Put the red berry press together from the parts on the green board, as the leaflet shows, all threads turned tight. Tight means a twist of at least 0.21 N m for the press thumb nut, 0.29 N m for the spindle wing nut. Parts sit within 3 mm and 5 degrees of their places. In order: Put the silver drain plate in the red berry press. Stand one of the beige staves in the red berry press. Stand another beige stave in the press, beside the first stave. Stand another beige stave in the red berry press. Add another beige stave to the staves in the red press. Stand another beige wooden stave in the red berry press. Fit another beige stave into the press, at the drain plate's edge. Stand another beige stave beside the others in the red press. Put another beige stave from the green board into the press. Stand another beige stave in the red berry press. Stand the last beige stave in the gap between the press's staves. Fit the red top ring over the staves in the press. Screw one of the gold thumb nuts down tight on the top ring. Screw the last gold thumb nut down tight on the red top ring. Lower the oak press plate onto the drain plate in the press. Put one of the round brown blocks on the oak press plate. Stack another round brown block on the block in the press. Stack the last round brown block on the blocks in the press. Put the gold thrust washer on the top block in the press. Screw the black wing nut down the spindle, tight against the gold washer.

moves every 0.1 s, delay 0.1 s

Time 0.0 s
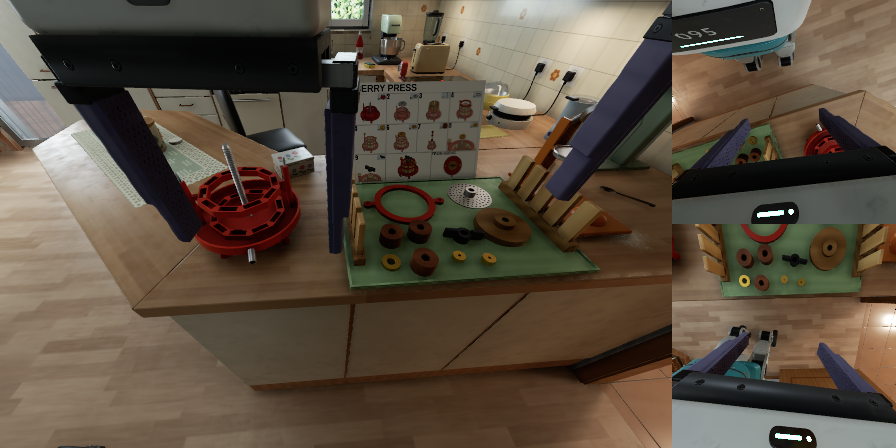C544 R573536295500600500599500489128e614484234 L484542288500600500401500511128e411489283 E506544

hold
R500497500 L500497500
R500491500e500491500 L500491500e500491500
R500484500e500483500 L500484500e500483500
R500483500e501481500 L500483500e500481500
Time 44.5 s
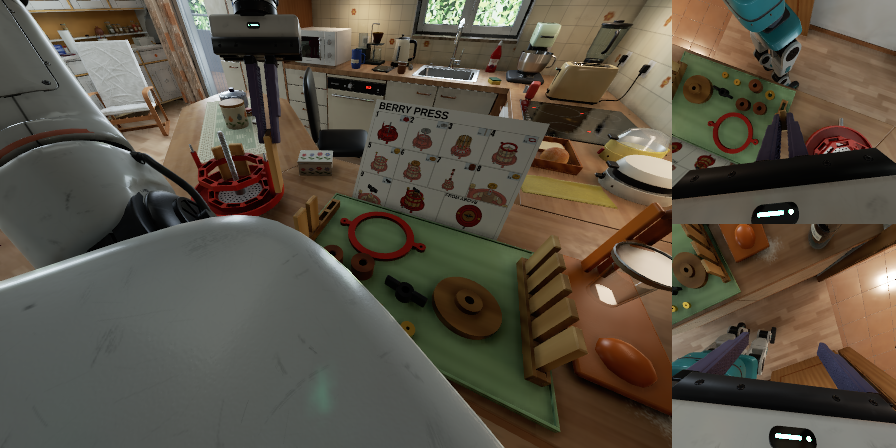C544 R593535205500600500553500415128e571488136 L472548353502592462400500493011e421492323 E558544

L493492516501481500500e501494495
L493493516500482500500e502494496
L494493516500482500500
L493493516500481501500
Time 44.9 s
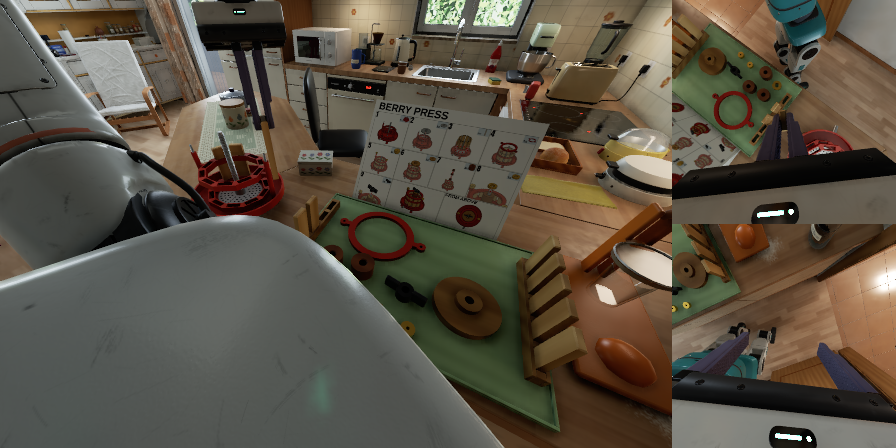C544 R593535205500600500553500415128e571488136 L469544360513592464406500465011e420491321 E558544

L492493516500481501500
L492494516500481500500
L491494515501481500500
L491494515501482500500
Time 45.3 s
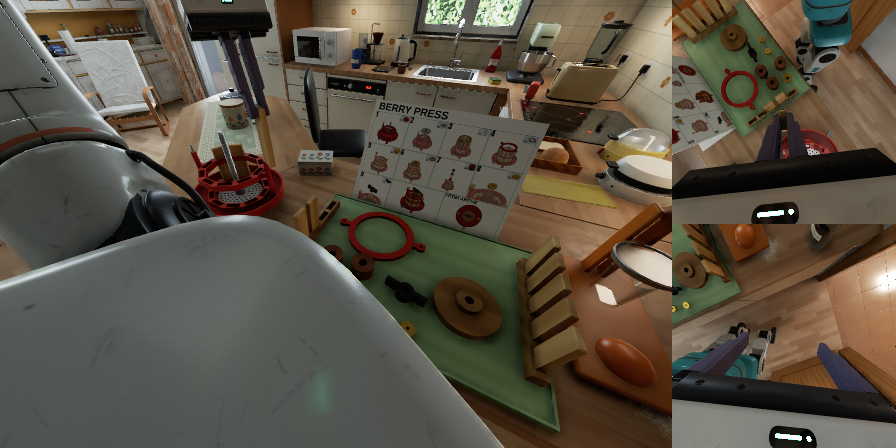C544 R593535205500600500553500415128e571488136 L465541367523592469420500440011e420490320 E558544

L491494514500482500500
L490494514500481500500
L490494514500481500500
L489494514500481500500
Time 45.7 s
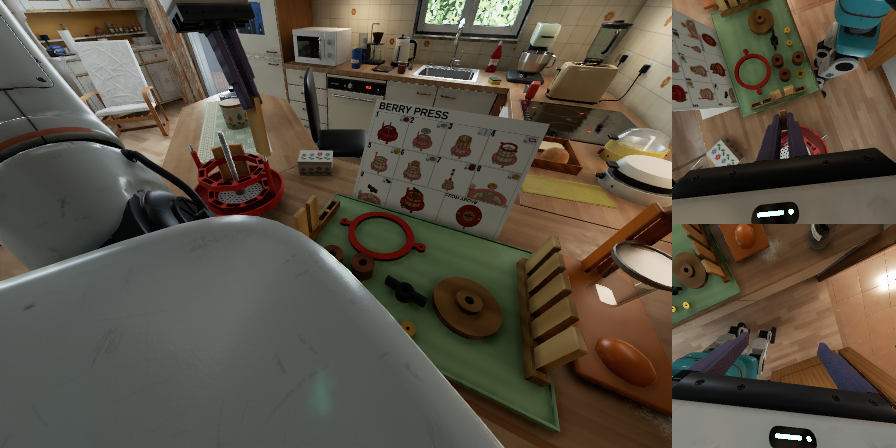C544 R593535205500600500553500415128e571488136 L461539373530593477441500420011e419489318 E558544

L489494514501481501500
L489494513501482501500
L488495512500482500500
L487495512500481500500
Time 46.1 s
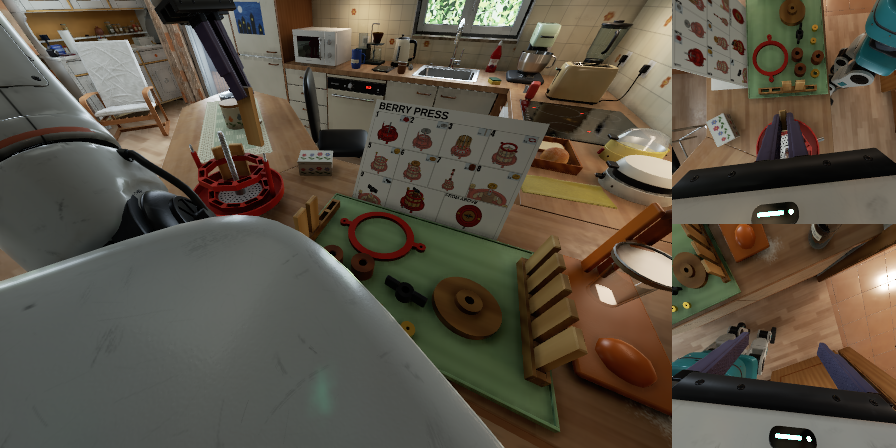C544 R593535205500600500553500415128e571488136 L456536379535593487465500406011e419488316 E558544

L487495512500481500500
L487494512500481500500
L486494512501481500500e494503495
L485495511501481500500e493503495
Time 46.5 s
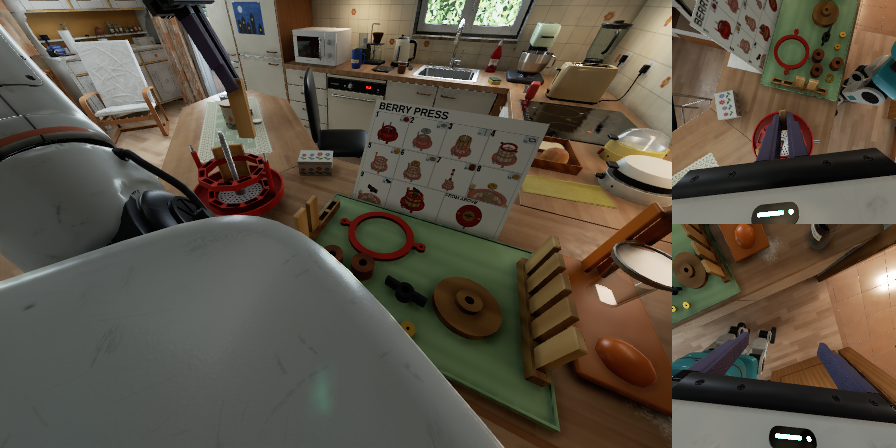C544 R593535205500600500553500415128e571488136 L451534385538593498494500400011e418487314 E558544

L485496510500482500500e493503496
L485496510500481500500e493503496
L485496510500481500500e492505496
L483496510500481501500e493505496
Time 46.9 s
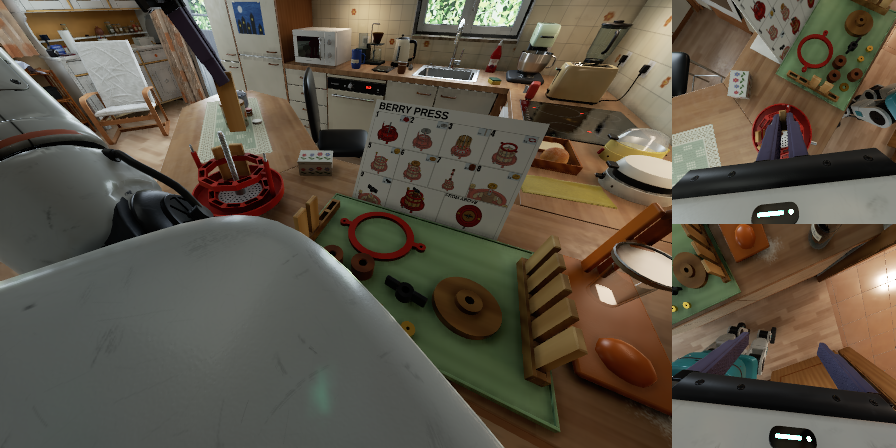C544 R593535205500600500553500415128e571487136 L444532389537593508523500403011e415489311 E558544

L483496509500482501500e493506496
L483498508500482500500e491508496
L483499508500481500500e492507495
L482500508500481500500e492507495
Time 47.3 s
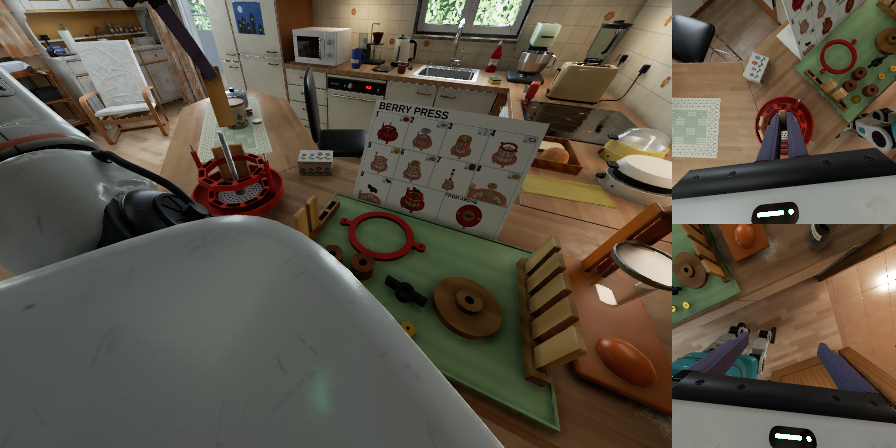C544 R593535205500600500553500415128e571488136 L437531393533593518549500413011e411492310 E558544

L481501507501481501500e490509496
L481505507501481501500e489510495
L481509506500481500500e490510495
L480514505500481500500e489511495
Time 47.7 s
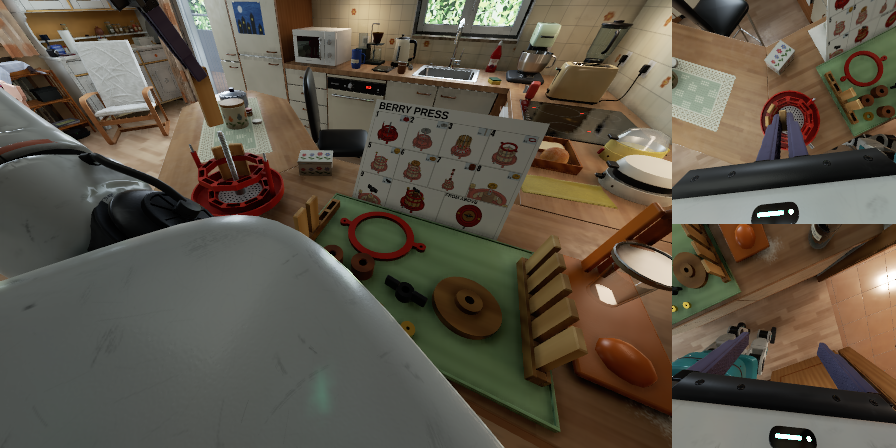C544 R593535205500600500553500415128e571488136 L428532396526593528572500431011e407496308 E558544

L479518505500481500500e488513494
L479520505500482500500e489514494
L480522504500482500500e491510493
L481521503500483501500e492510493
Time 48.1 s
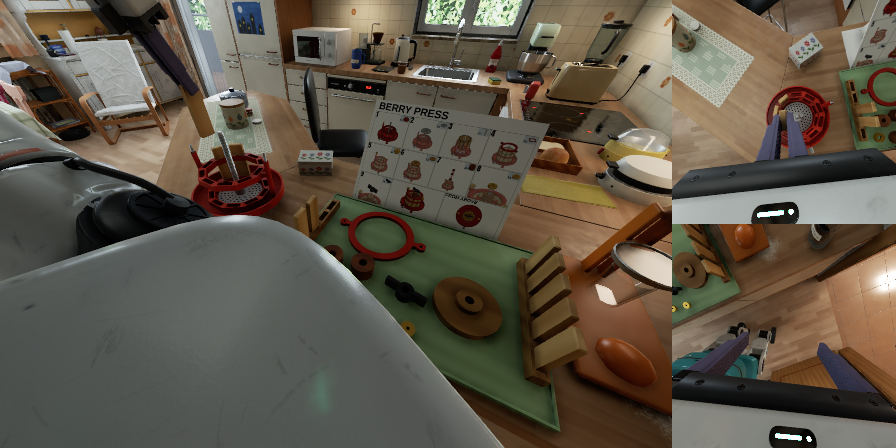C544 R593535205500600500553500415128e571487136 L419540399518593534589500454011e402501305 E558544

L482519502500485501500e492511495
L486516502500488500500e494509497
L490512502500491500500
L494506500500495500500
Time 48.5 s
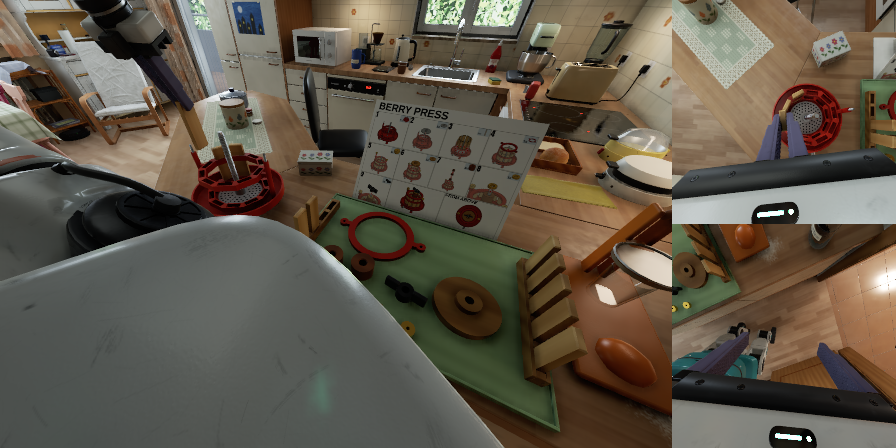C544 R593535205500600500553500415128e571488136 L413548400510593536596500474011e399506303 E558544

hold
hold
L500500500
L500502500
L500509500
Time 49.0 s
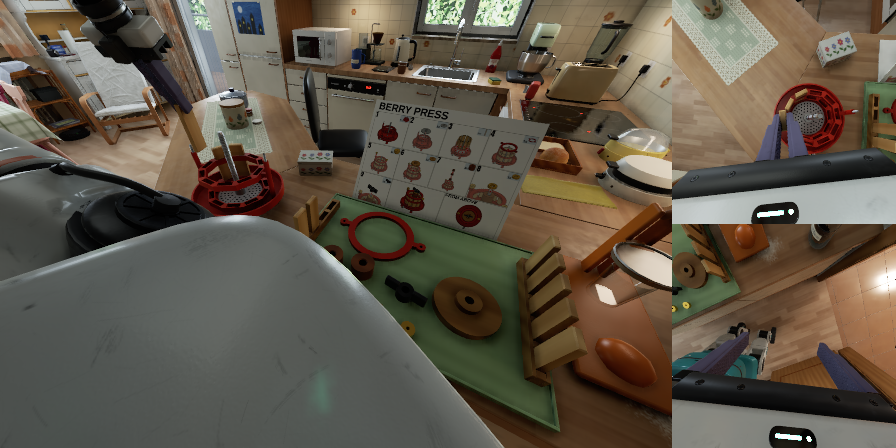C544 R593535205500600500553500415128e571488136 L411549400509593537597500476011e399506303 E558544

L500516500
L501521500
L501523499
L500519499
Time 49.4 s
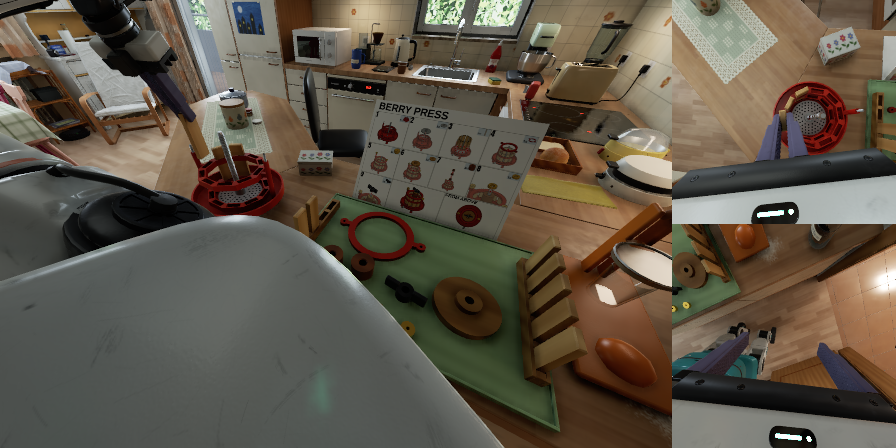C544 R593535205500600500553500415128e571488136 L412555400509593537597500476011e398508302 E558544

L500515500
L500517500
L500523500
L500529500
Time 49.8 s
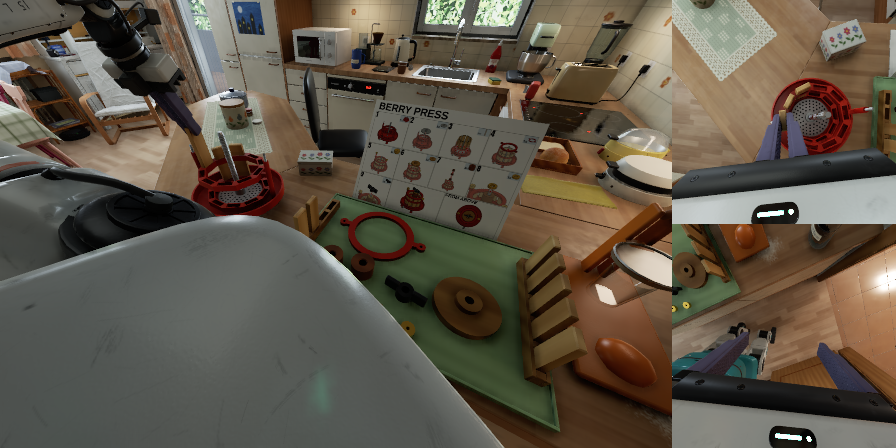C544 R593535205500600500553500415128e571488136 L412564400509593537597500476011e396510301 E558544

L500532500
L500528500
L500521499
L500515499
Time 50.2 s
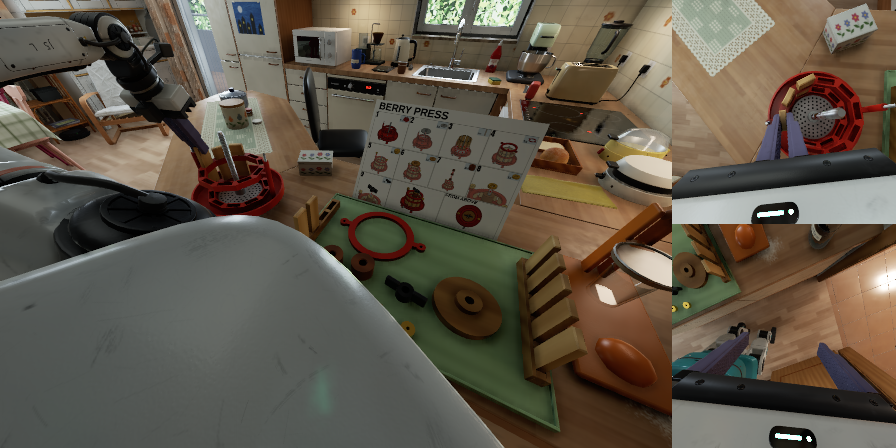C544 R593535205500600500553500415128e571488136 L412576400509593537597500476011e395514300 E558544

L500512500500500500510
L500507500500500500508
L500502500
hold
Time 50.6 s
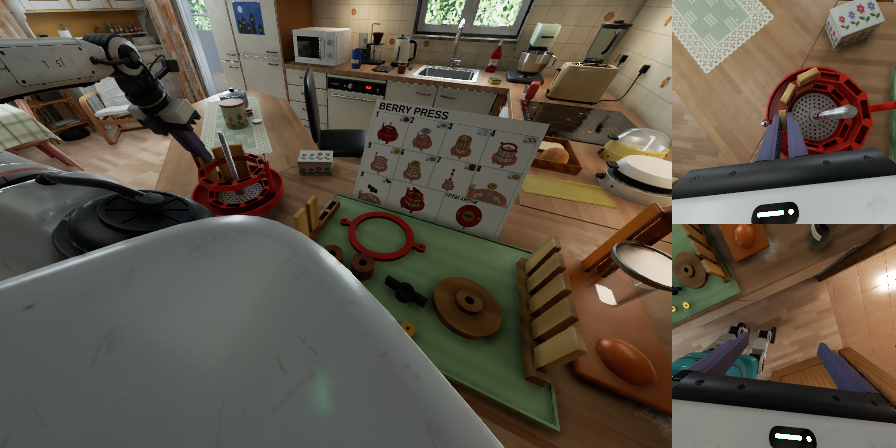C544 R593535205500600500553500415128e571488136 L412582400509592537597500476011e394515301 E558544

hold
hold
hold
hold
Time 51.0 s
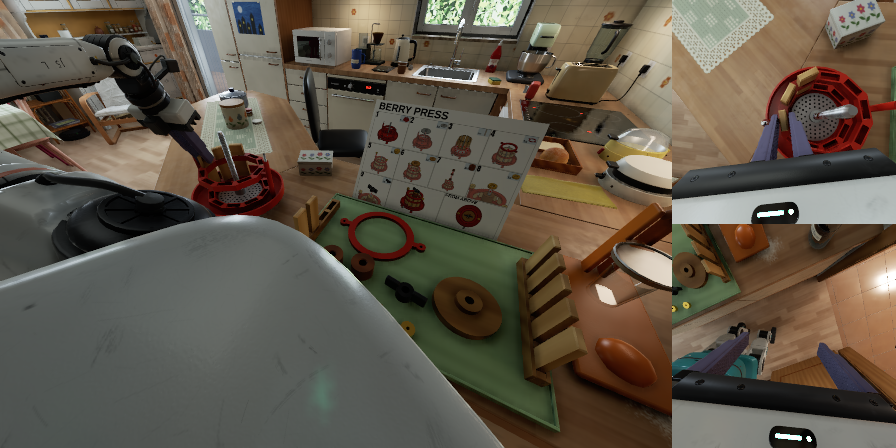C544 R593535205500600500553500415128e571488136 L412582400509592537597500476019e394515300 E558544

hold
L500490500
L500478500e501497500
L501467500
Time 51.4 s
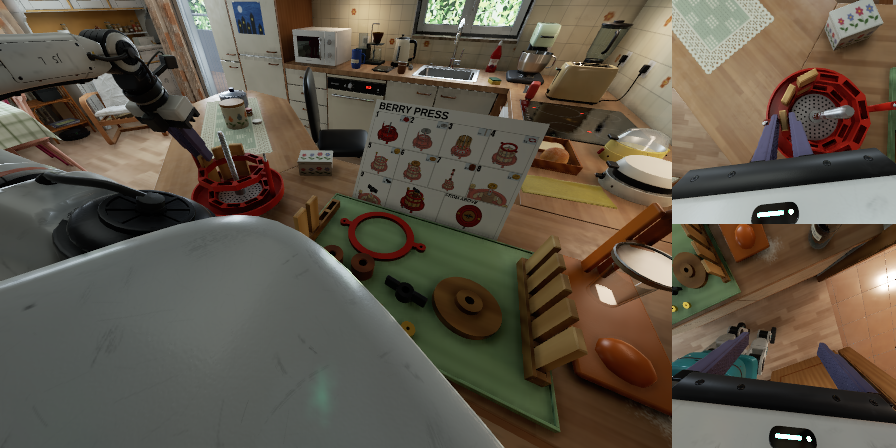C544 R593535205500600500553500415128e571488136 L412579400509592537597500476019e394515300 E558544

L504460499499500500500
L514459496498501500500
L525463493497502501503
L533475489495503501500
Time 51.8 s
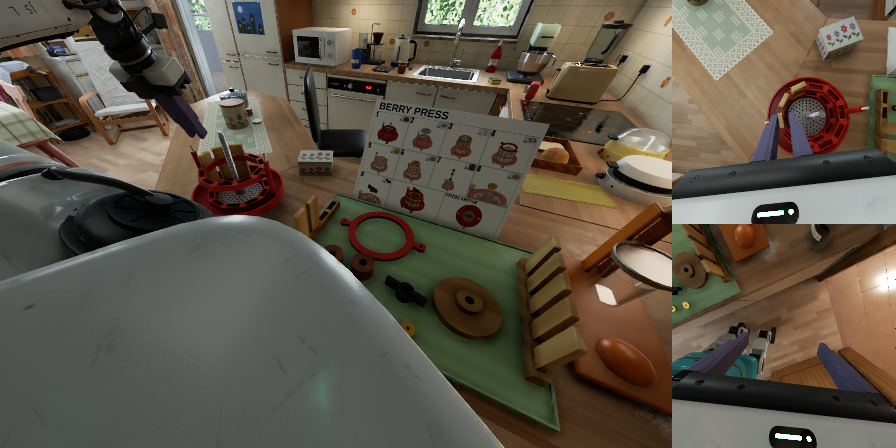C544 R593535205500600500553500415128e571488136 L416562398509593535597500475019e396510301 E558544

L538488486494503501507e507490507
L544499482494504501500e503502510
L548505478494504502504e503503511
L549511475493504502500
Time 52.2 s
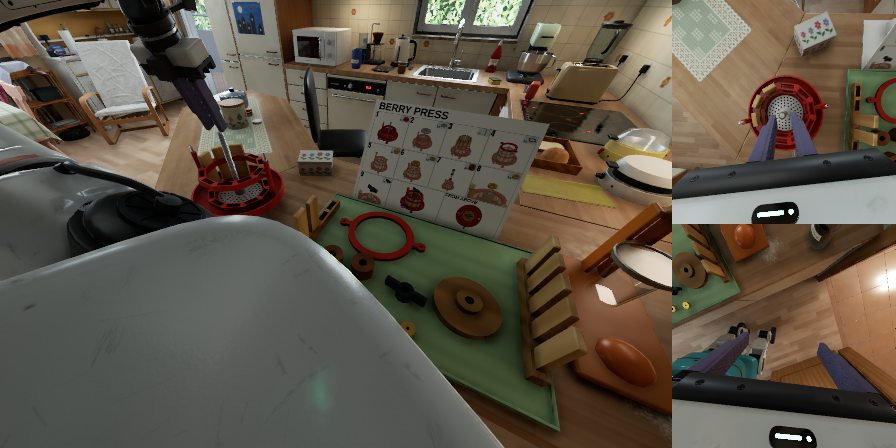C544 R593535205500600500553500415128e571487136 L433557391508596527595500470030e399506304 E558544

L547516473493504502500
L544519471493504502500
L543520470493505501500
L541520468493505501500
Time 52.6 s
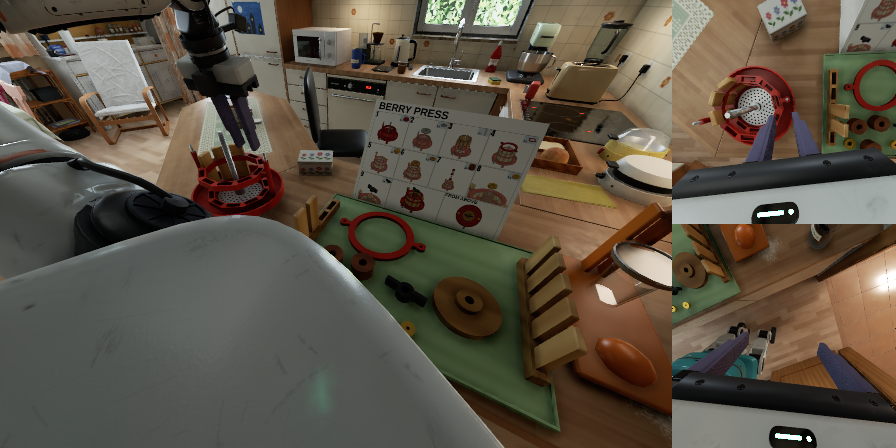C544 R593535205500600500553500415128e571487136 L453564379505598517594501465030e402504309 E558544

L540520466493504502500
L538521464493504502500
L536523463494504502500
L532524464494504502500e510505520
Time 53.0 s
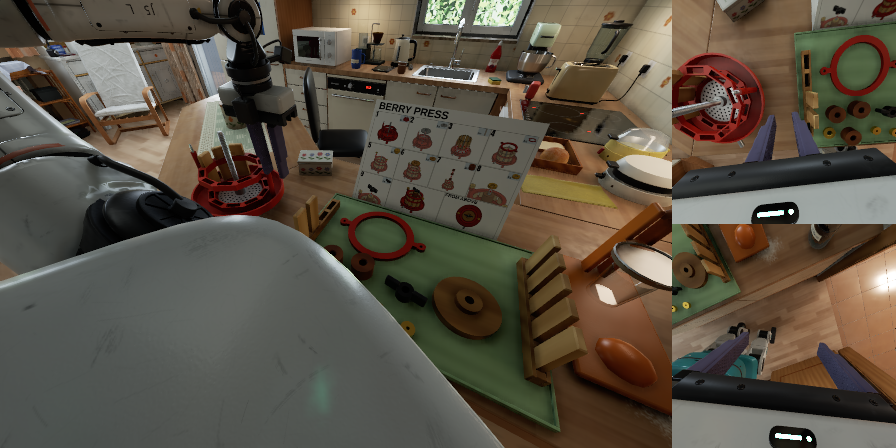C544 R593535205500600500553500415128e571487136 L470574364502600507591501459030e407502315 E558544

L527523467495503501500e510507520
L519520476496502501500
L511515485
L506508493499501500500
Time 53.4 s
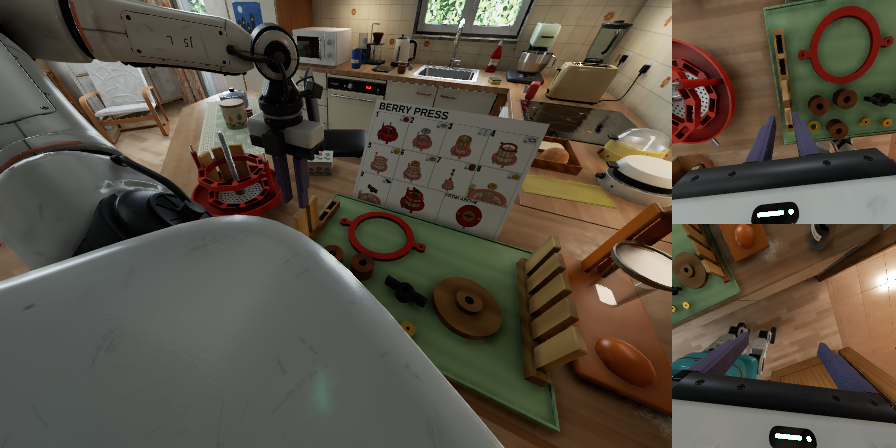C544 R593535205500600500553500415128e571488136 L480583351499600501589501455030e411504323 E558544

hold
hold
hold
L500509500499500499500
